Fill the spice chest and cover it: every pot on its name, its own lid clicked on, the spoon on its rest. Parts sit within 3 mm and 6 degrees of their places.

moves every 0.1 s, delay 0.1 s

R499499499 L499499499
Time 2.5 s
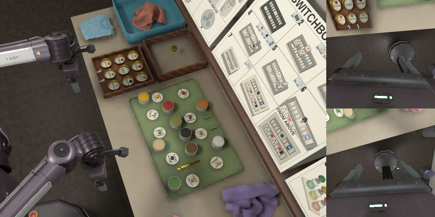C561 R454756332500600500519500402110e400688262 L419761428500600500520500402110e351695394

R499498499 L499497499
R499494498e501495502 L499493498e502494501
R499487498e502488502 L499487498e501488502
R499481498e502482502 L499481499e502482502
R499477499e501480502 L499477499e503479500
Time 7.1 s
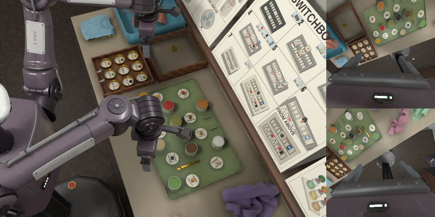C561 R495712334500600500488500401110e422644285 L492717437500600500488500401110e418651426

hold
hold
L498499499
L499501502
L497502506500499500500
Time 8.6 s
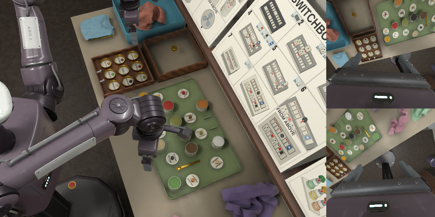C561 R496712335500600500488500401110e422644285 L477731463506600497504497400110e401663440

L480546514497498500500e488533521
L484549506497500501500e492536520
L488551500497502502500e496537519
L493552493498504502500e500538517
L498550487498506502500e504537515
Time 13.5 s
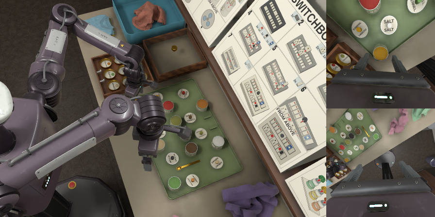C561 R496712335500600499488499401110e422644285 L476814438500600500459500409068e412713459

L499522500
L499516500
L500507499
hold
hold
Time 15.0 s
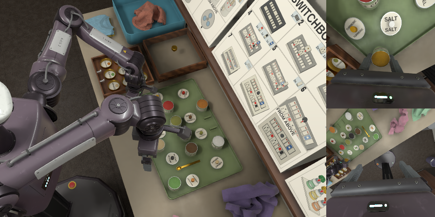C561 R496712335500600500488500401110e422644285 L475824438500600500459500409051e416714459

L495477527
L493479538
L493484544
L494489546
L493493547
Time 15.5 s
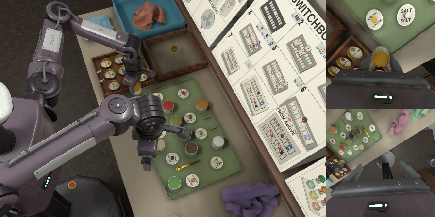C561 R496712335500600500488500401110e422644285 L473814452500600500459500409051e407710459

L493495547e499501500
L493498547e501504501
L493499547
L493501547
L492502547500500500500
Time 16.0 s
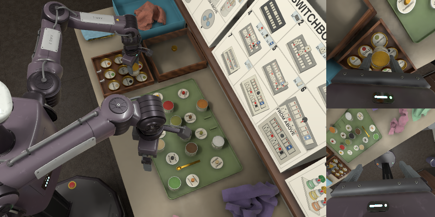C561 R496712335500600500488500401110e422644285 L470812481500600500459500409051e406710459

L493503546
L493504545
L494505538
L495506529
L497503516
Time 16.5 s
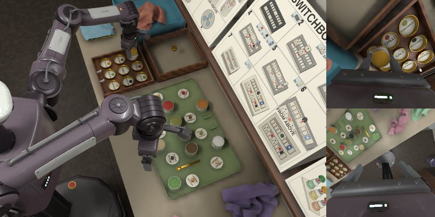C561 R496712335500600500488500401110e422644285 L466815506500600499459499409051e417714459

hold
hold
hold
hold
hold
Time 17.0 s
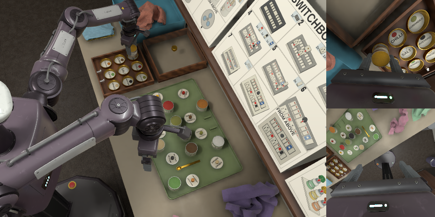C561 R496712334500600500488500401110e422644285 L466816511500600500459500409051e421715459

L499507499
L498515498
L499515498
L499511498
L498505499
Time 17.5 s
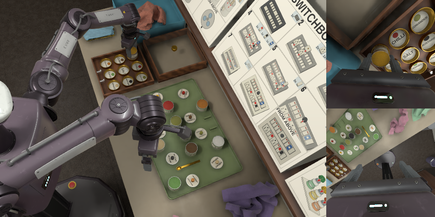C561 R496712335500600499488499401110e422644285 L466821511500600500459500409051e423717458

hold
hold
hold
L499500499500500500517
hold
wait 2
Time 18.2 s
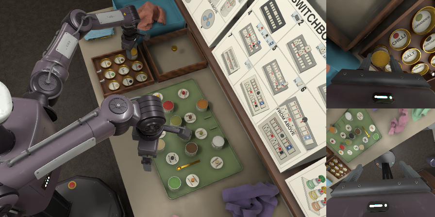C561 R496712334500600500488500401110e422644285 L466823511500600500459500409051e424717458

hold
hold
hold
hold
hold
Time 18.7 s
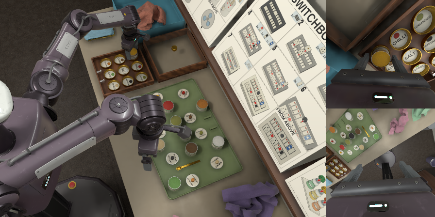C561 R496712335500600499488499401110e422644285 L466823511500600500459500409068e424718458

hold
R492499492500503500500 L499484498
R485499485500506500500 L502470494
R482499481500507500500 L509468479
R482499480500507500500 L517475463
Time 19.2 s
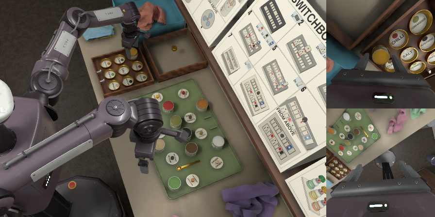C561 R494712333500600499485499401110e420643282 L466819511500600500459500409068e420715459

R484500481500508500500 L523485456
R485500483500507500500 L527494454
R485500484500507500500 L528499453
R484499483500507500500e493499484 L527500453
R483499482500507500500e496501482 L526499452
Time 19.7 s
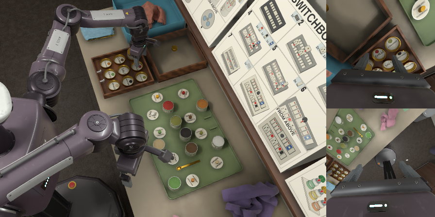C561 R485712322500600500470500405110e413640273 L480810487500600500459500409068e417713459

R482499482500507500500e498502482 L525498452
R483499482500507500500e499502482 L526499452
R484500482500507500500e499502482 L526500453
R484500482500507500500e499502482 L526503453500501500500
R483499483500507500500e499503483 L526505453
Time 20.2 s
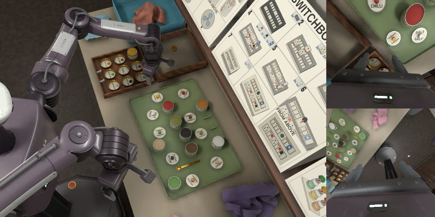C561 R477712314500600500458500409110e410641260 L493810464500600500459500409068e425716458

R483499483500508501500e498504483 L526506453
R483500482499508501500e498504484 L525506454e533507487
R483500482499507500500e498505483 L522506460
R484500484500506500500e498505483 L517504469
R489500490500504500500e500503491 L508502482
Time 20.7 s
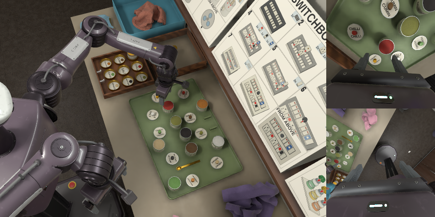C561 R468712303500600500445500417110e408644248 L509814437500600500458500409068e442720452

hold
hold
hold
hold
hold
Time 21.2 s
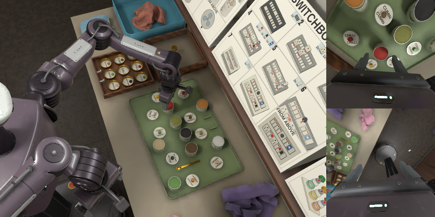C561 R465712301500600499442500419110e407644246 L512814433500600500459500409068e444721450

R498499496
R498499496 L499498498
hold
hold
L499512499
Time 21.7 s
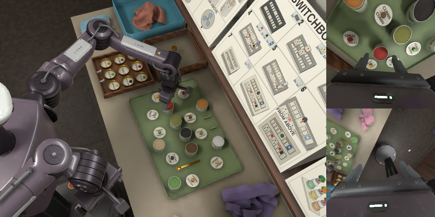C561 R465712300500600500442500419110e407645245 L512814432500600500458500409068e445721450

L499524499
L499523499
L499515499
L498507499
hold
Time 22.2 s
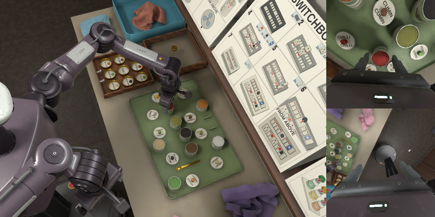C561 R466712301500600500442500419110e407645245 L512824432500600500458500409068e447724449

hold
hold
hold
hold
L500499500
hold
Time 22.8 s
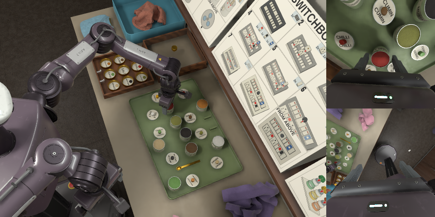C561 R466712301500600500442500419110e407645245 L512824432500600500458500409068e446724449

L499499500
hold
hold
L498499499500500500460
L498499499500500500460
L499499499500500500460
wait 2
L499499499501500500460
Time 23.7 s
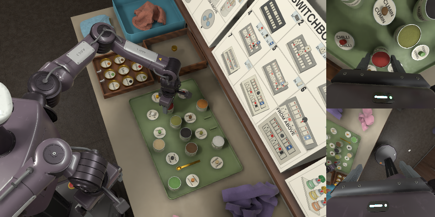C561 R466712301500600500442500419110e407645245 L512824433500600500458500409052e447724449

L499499499501500500490
L499499499500500500490
L497493503500500499490
L493483508
L487476517
